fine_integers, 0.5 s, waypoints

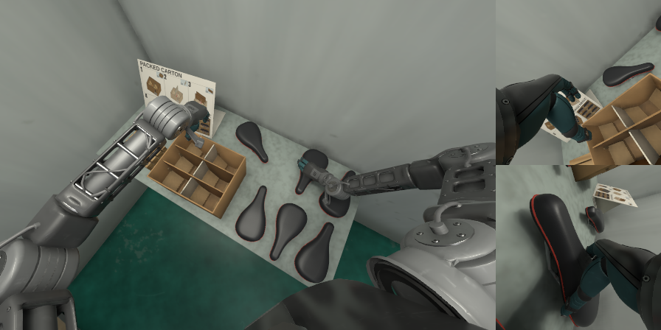R 333 -467 35, 31 -54 -78, 87 50 0, 96, tips 16 -13 123, 21 107 123, 4 111 123, -13 109 121. L 602 -54 365, 22 21 -95, -56 82 5, 73, tips 15 -3 124, 24 -90 126, 6 -91 125, -10 -40 66. Base. Head -30 68. Camera 209 -29 896, 32 -19 -93, -50 -86 0
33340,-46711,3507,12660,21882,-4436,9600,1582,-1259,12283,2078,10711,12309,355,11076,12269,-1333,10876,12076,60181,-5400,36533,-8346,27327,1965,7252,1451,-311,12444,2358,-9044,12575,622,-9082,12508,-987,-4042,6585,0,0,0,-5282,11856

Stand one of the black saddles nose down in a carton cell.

33434,-46009,9754,12463,21647,-4599,9145,1472,3144,12490,2032,8429,12781,369,9620,12467,-1119,9940,12290,54649,-10554,41374,-9365,28825,2552,7225,1458,-321,12447,2355,-9063,12573,613,-9043,12569,-988,-4039,6513,10,16,2,-5309,11856
